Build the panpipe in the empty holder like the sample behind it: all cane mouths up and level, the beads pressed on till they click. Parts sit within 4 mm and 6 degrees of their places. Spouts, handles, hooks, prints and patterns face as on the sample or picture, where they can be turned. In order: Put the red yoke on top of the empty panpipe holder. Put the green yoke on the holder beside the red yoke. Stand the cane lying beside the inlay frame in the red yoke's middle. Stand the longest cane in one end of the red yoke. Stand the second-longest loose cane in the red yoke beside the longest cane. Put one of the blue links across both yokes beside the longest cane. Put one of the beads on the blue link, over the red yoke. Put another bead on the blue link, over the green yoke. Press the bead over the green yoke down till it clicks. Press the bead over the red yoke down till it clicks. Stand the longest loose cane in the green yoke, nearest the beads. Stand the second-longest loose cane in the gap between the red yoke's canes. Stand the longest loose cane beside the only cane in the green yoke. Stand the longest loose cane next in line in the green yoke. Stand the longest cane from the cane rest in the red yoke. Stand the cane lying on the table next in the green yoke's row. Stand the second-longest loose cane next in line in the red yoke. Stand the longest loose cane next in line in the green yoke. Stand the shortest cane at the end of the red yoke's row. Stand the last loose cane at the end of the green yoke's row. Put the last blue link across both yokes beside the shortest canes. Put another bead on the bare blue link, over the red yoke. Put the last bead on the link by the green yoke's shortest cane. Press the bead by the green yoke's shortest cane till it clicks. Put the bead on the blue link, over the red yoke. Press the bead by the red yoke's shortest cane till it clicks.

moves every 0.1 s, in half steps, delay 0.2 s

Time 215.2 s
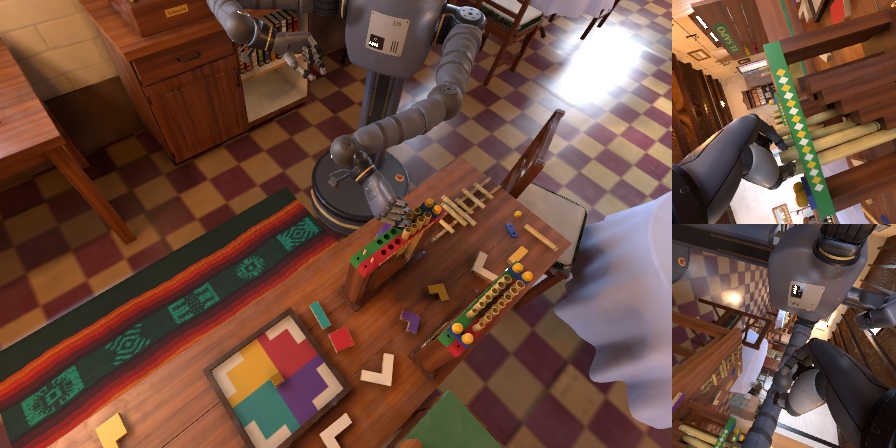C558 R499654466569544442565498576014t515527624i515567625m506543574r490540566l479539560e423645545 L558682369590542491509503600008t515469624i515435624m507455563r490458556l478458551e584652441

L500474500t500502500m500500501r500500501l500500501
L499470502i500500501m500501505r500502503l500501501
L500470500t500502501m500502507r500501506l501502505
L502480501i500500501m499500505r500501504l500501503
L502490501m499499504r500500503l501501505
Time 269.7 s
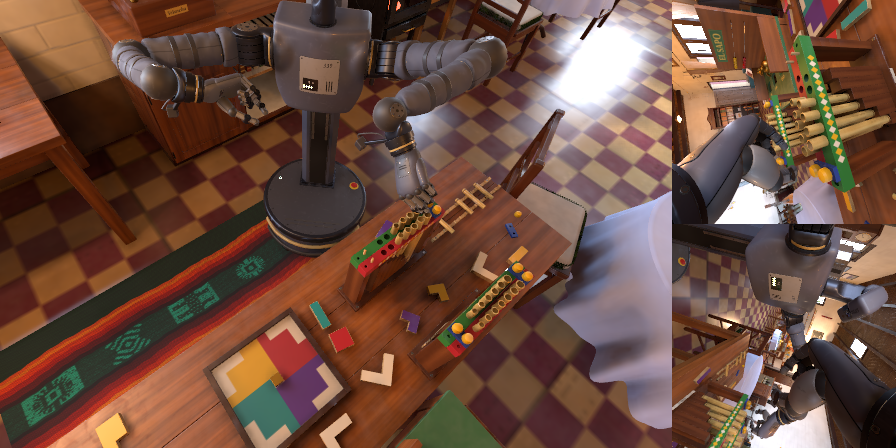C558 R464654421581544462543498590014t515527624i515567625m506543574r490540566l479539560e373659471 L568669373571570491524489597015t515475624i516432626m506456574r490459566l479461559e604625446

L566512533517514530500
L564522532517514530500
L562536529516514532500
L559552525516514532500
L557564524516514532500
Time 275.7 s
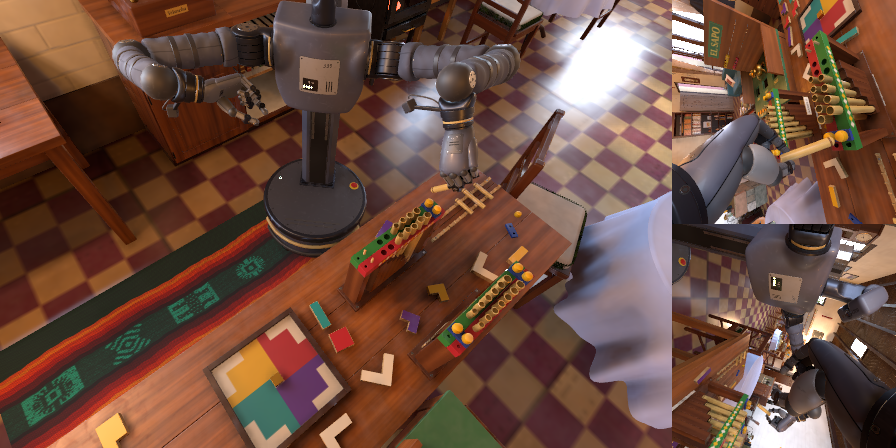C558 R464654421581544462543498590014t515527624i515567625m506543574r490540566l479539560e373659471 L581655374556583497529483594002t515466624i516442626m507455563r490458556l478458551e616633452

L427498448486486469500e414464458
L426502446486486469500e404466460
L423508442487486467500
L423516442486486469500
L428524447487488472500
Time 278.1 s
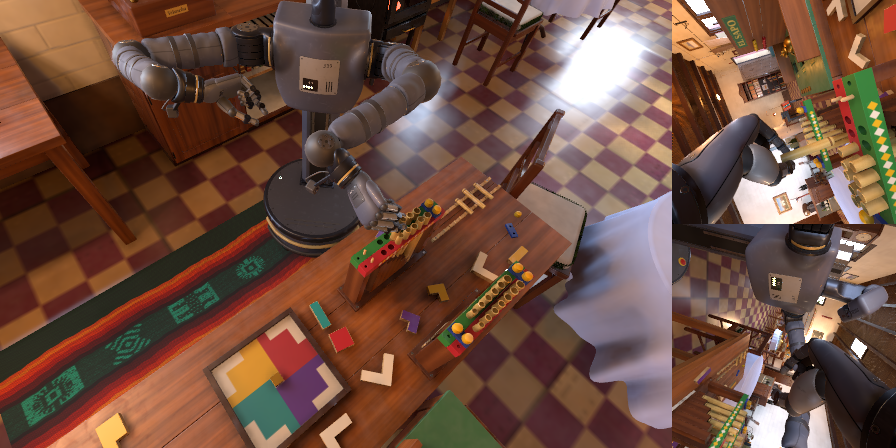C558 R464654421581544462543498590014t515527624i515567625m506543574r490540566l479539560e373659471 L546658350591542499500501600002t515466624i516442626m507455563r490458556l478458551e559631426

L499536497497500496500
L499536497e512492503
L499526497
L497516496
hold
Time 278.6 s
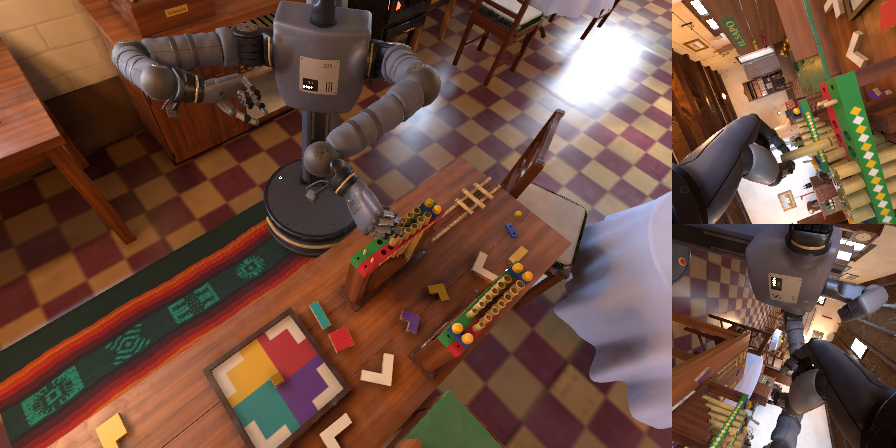C558 R464654421581544462543498590014t515527624i515567625m506543574r490540566l479539560e373659471 L546664350592538498501503600002t515466624i516442626m507455563r490458556l478458551e560633425

L500506496
hold
hold
L500504496
L501506494499500497500
L501512494
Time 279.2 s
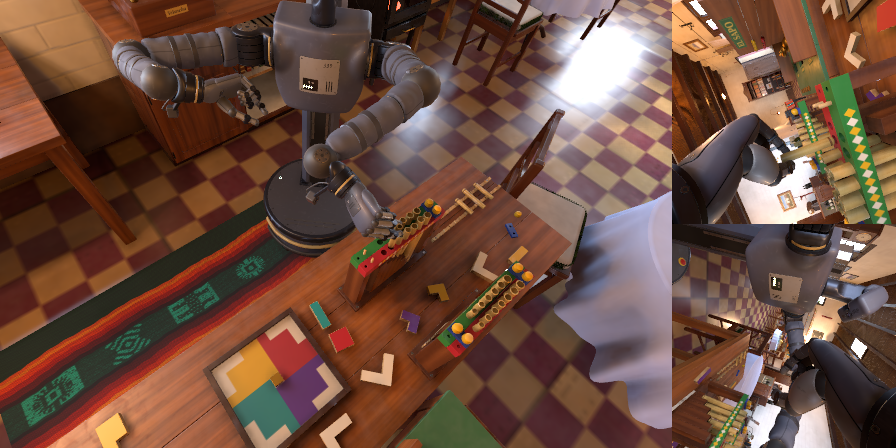C558 R464654421581544462543498590014t515527624i515567625m506543574r490540566l479539560e373659471 L546666350592538498501503600002t515466624i516442626m507455563r490458556l478458551e560634425

L498516495
L497518496
L499516497
L500512496
hold
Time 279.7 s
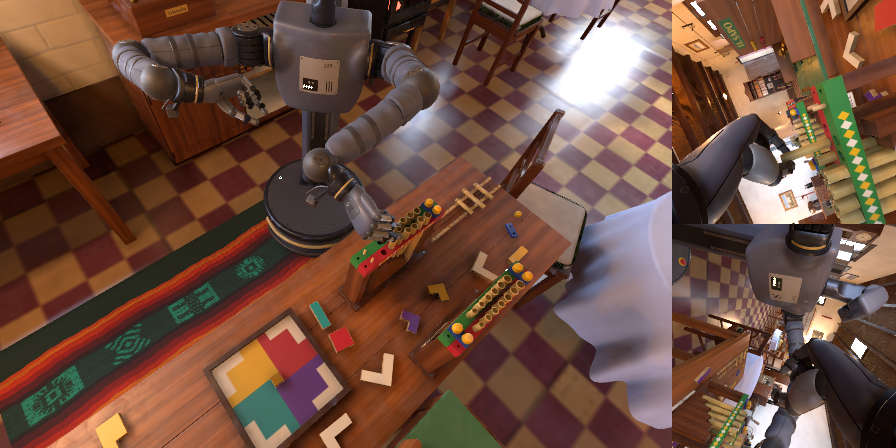C558 R464654421581544462543498590014t515527624i515567625m506543574r490540566l479539560e373659471 L546668350593537498501504600002t515466624i516442626m507455563r490458556l478458551e560635424

hold
hold
L497514496
L497526496
L500542496
L500552496t501491498i502510497
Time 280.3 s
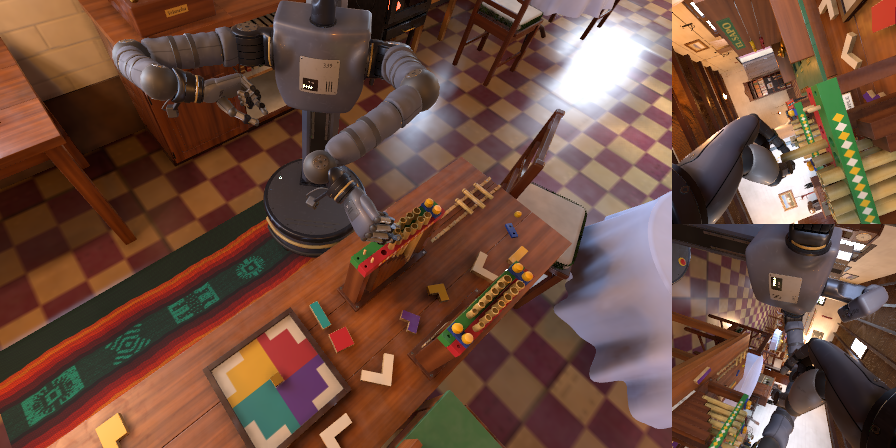C558 R464654421581544462543498590014t515527624i515567625m506543574r490540566l479539560e373659471 L546671350593537498501504600002t515466624i516442626m507455563r490458556l478458551e560636424

L500550496t500497499i500503499
L497538496t500501500i500499500
L497524496t500502500i499498500
L499514497t500503500i499497500
L500506496t500504500i499496500e507480508
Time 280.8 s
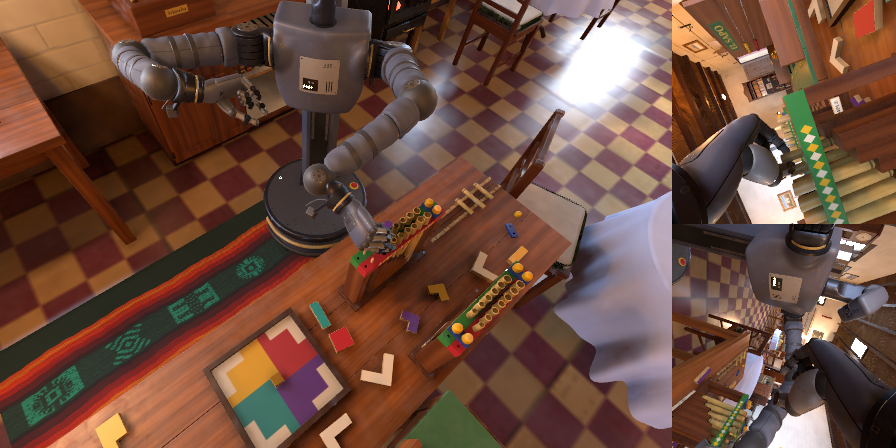C558 R464654421581544462543498590014t515527624i515567625m506543574r490540566l479539560e373659471 L546681350593537498501504600005t515467625i516440626m507455563r490458556l478458551e560641422

L500504496t500502500m500500501r500500501l500500501
Lm500502504r500500503l500502504
Lm500503505r500501504l500501503
Lm500500505r500502506l500501504
L500496496m500500503r500501504l500500503
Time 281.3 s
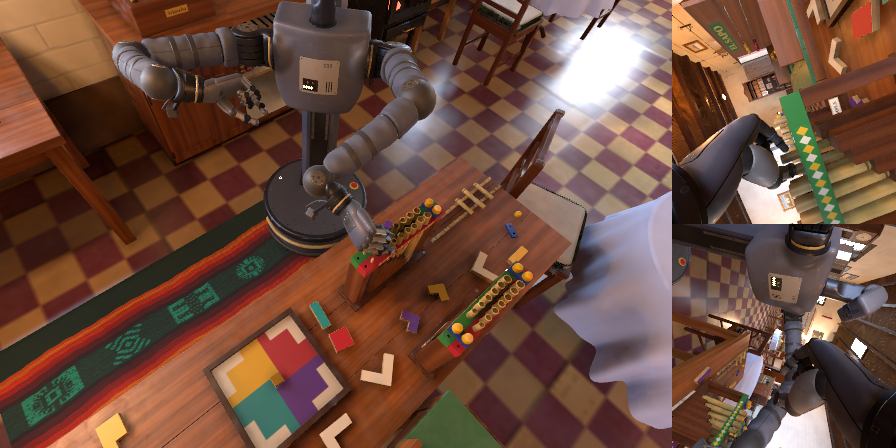C558 R464654421581544462543498590014t515527624i515567625m506543574r490540566l479539560e373659471 L546682350593537498501504600009t515471625i515436626m507456565r490458558l478459553e559641422

L500488496m500500502r500500504l500500503
L504474500501500503500m500500502r500500502
L513462506504502506500t500502500i500498500m500500502r500500502l501500502
L529458518508506512500t500504500i500496500m499500502r500501502l501502503
L545462532510510520500m499500502
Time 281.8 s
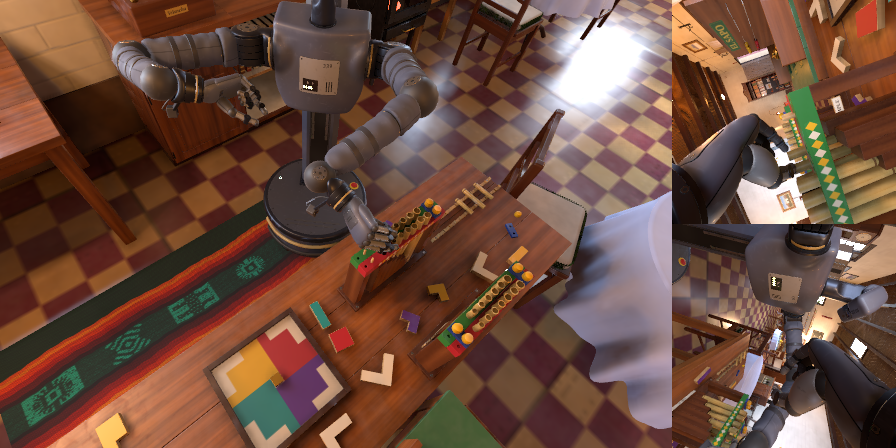C558 R464654421581544462543498590014t515527624i515567625m506543574r490540566l479539560e373659471 L547677351592538498501503600009t515471625i515436626m507457570r490459564l478459557e560640423

L562472542512512526500m500500502l500501501
L572482549514512531500m500500502e632462562
L575490552516514532500i500499499m500500502
L575492552516514532500
L575496552516514532500
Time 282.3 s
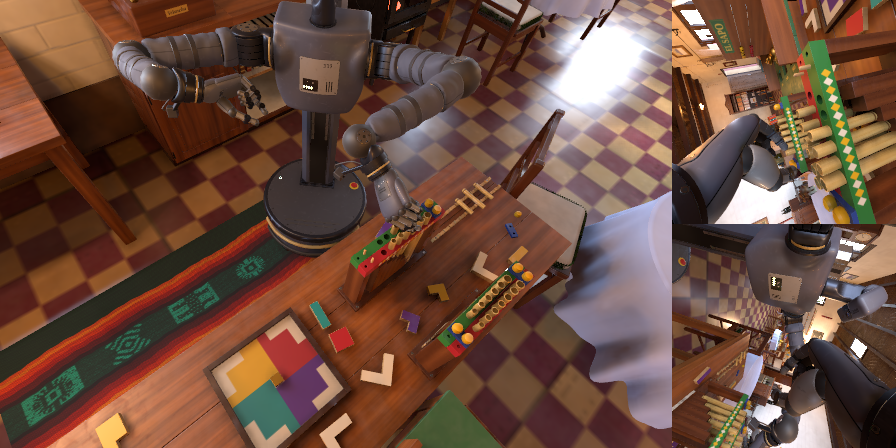C558 R464654421581544462543498590014t515527624i515567625m506543574r490540566l479539560e373659471 L561670361582558494511494599015t514474625i515432626m506457573r490460566l478461560e584631431

L576500551517514534500
L578504552517514534500
L578510552516514532500e598540592
L576524551516514532500e587546593
L574538550516514532500
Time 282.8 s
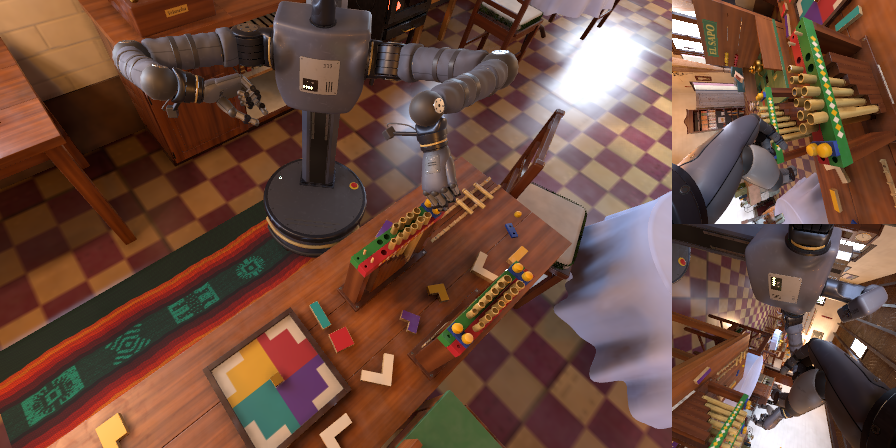C558 R464654421581544462543498590014t515527624i515567625m506543574r490540566l479539560e373659471 L581670376560580494528486595015t514474625i515431625m506457574r490460566l478461560e615636450

L575552548516514532500
L575564548516514532500
L575572548517514530500
L573574547517514530500
L573572547514514531500
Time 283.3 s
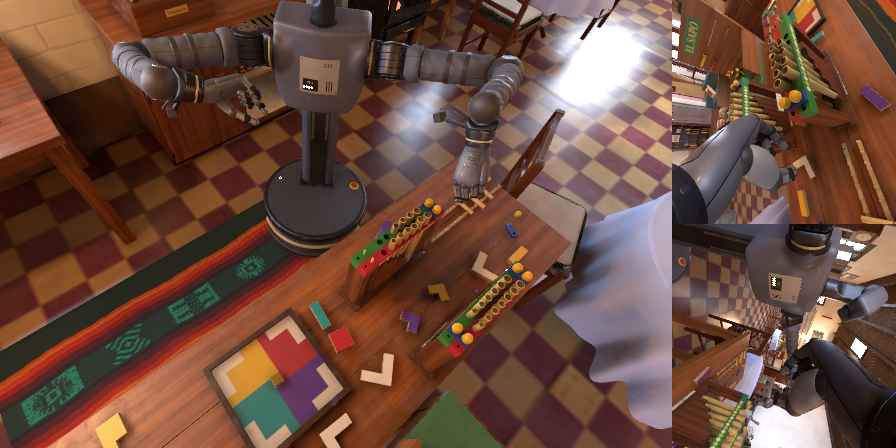C558 R464654421581544462543498590014t515527624i515567625m506543574r490540566l479539560e373659471 L600682390534594500545483588015t514474625i515431625m506457574r490460566l478461560e633651471

L573572547514514531500
L573574547515514529500
L574574545517514530500
L574576545517514530500
L573576547514514531500
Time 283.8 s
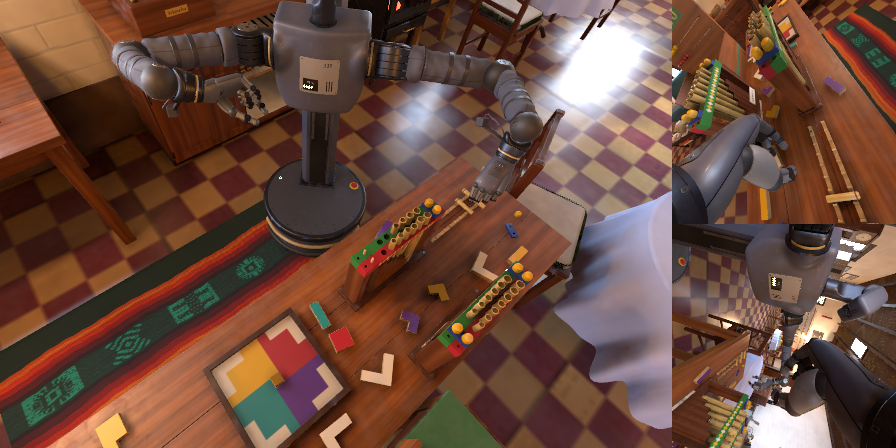C558 R464654421581544462543498590014t515527624i515567625m506543574r490540566l479539560e373659471 L618701404508599511561486578015t514474625i515431625m506457574r490460566l478461560e639665488

L573576547514514531500
L571574546515514529500
L567568542514514526500
L560562537512514526500
L544546525509510518500
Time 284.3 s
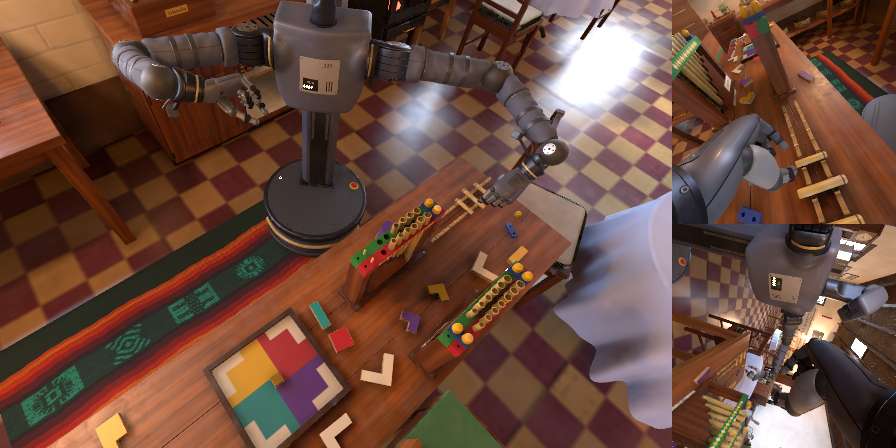C558 R464654421581544462543498590014t515527624i515567625m506543574r490540566l479539560e373659471 L637720417483595525572495569015t514474625i515431625m506457574r490460566l478461560e640668491

L528530515506506511500
L513516506
hold
hold
hold
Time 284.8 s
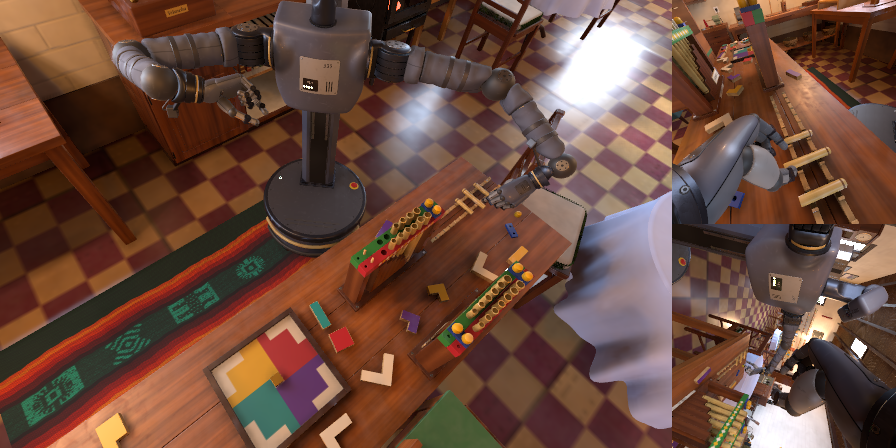C558 R464654421581544462543498590014t515527624i515567625m506543574r490540566l479539560e373659471 L645728423473591532577500564015t514474625i515431625m506457574r490460566l478461560e638667481

hold
hold
L504504497
L504504500
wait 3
L501510494
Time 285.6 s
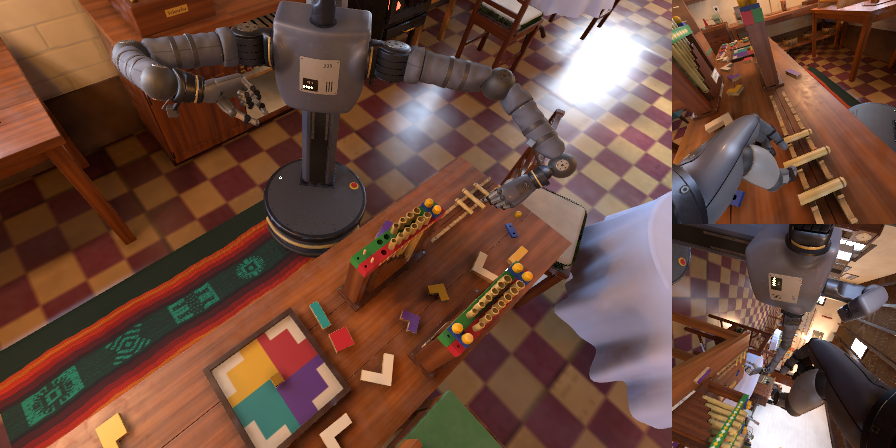C558 R464654421581544462543498590014t515527624i515567625m506543574r490540566l479539560e373659471 L645728423473591532577500564015t514474625i515431625m506457574r490460566l478461560e638667481

L502520492
L501532489
L501542489502500501500t501495500i500503500
L500544491t501494500i500504500
L500540496t501494500
Re492498512 L502528496t500495500i500504500e505512518
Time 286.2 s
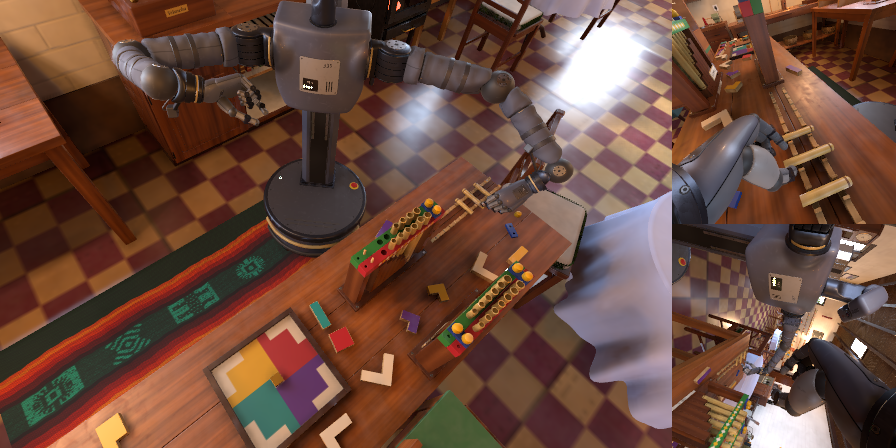C558 R464654421581544462543498590014t515527624i515567625m506543574r490540566l479539560e373659471 L645734422473591533577500564014t515473625i515432625m506457574r490460566l478461560e637668477

L504516497t500495500i500504500
L504508497t500495500i500504500
Lt500495500i500504500
Lt500498499i500502499
Lt500494497i501506498m500500499r500500499l501500499
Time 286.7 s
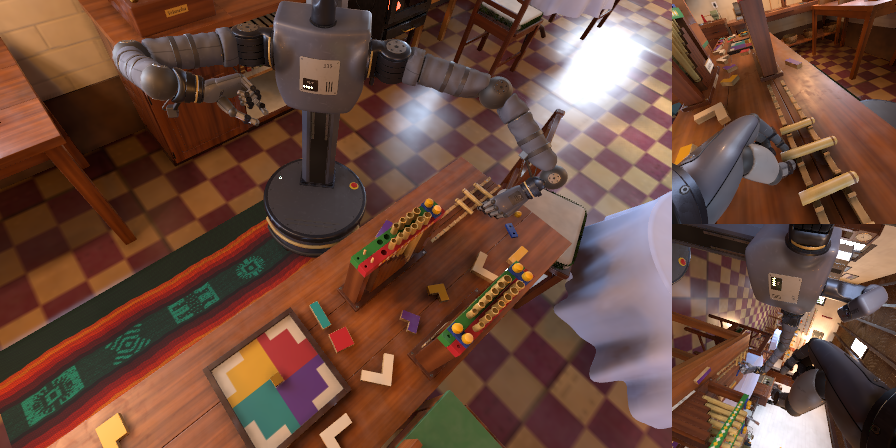C558 R464654421581544462543498590014t515527624i515567625m506543574r490540566l479539560e373659471 L645740422473590533577500564003t515465625i515437625m506457574r490460566l478461560e636671475

Lt501490496i502510497m500500497r500500497l501500497
Lt501489496
Li501510497m500500497r500500497l501500497
L504496497m500500497r500500497l501499497
L502488496m500500497r500500497
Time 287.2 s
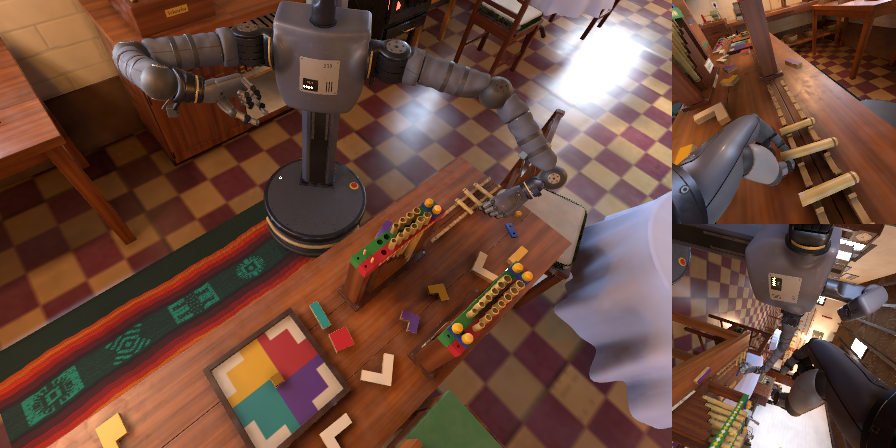C558 R464654421581544462543498590014t515527624i515567625m506543574r490540566l479539560e373659471 L644740422473590533577500564001t515464624i516439625m506457572r490460563l479461557e636671475

L498474495499500497500m500500497r500500497l500500498
L494458493497498496500m500500497r500500497l500500498
L480444486497496492500
L466434478495494487500t501490497m500500497r500499498l500499498
L452428466491492481500
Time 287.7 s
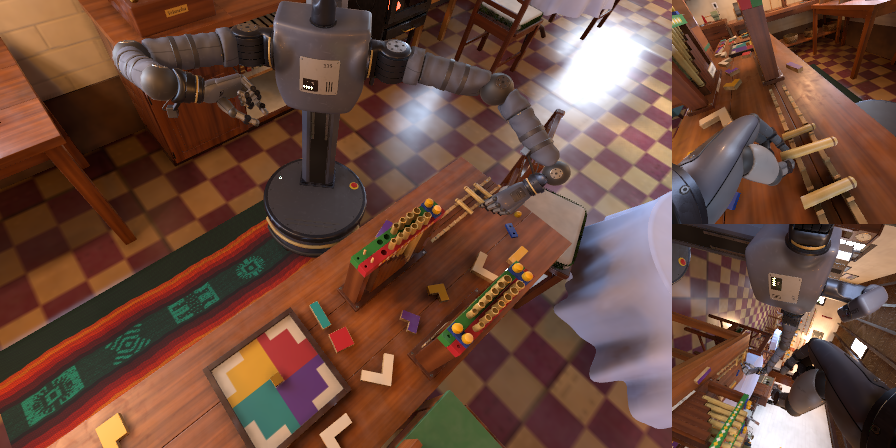C558 R464654421581544462543498590014t515527624i515567625m506543574r490540566l479539560e373659471 L644734421474591532577500564001t515463624i515439625m506456567r491460559l479460553e638669479

L441424461487490476500
L435422459485490475500m500499498r499499499l500499499
L433422458487488476500
L433424458488488474500
L434426456488488474500r500498499
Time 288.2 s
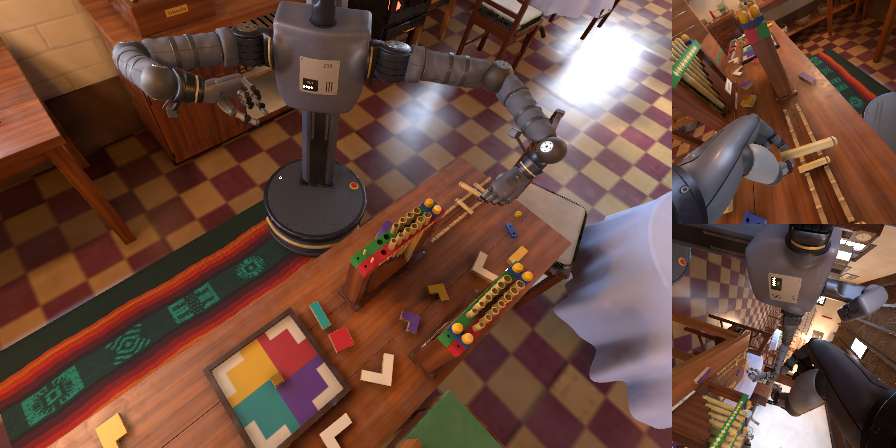C558 R464654421581544462543498590014t515527624i515567625m506543574r490540566l479539560e373659471 L631714413489597521571493570001t515464624i515439625m507456564r490459557l479459551e640667491

L433424455487488476500
L432424457488490474500
L433424458488490474500
L433426458488488474500
L432426457488488474500e486466454
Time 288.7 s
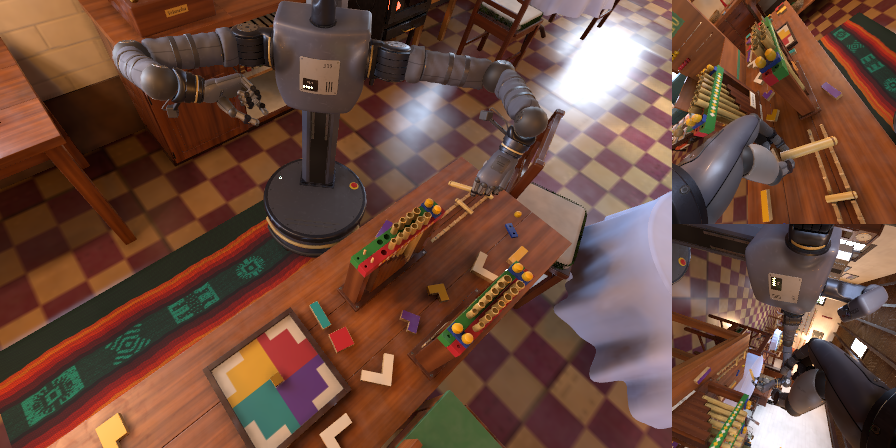C558 R464654421581544462543498590014t515527624i515567625m506543574r490540566l479539560e373659471 L614693402511599509560486579001t515464624i515439625m507455563r490457556l478459551e639664486

L432426457486490474500e481458447
L434424456486490474500e475454444
L433428455488488474500e468450441
L433428455488488474500e458442439
L431432455486488474500e451440440
